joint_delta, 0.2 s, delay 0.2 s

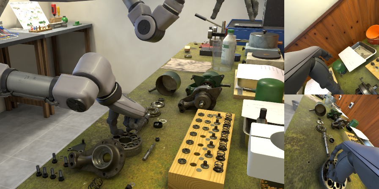R joints -17 40 104 -112 64 128, 326 -268 29, -8 0 -100, 58 81 -4, 3, tips 16 35 108, 22 61 110, 5 45 62, -12 43 55, -28 40 51. L joints 36 -18 115 161 112 172, 549 72 321, 0 0 -100, -100 0 0, 96, tips 15 12 123, 26 -105 124, 5 -106 125, -16 -106 122, -40 -102 103. Torso joints 778. Base. Camera 620 -889 405, -34 87 -35, 93 37 0

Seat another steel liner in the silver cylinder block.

R489504494518478482497t503513493i499488493m500500500r500500500l500500500 L500499500499500499500 B500500500
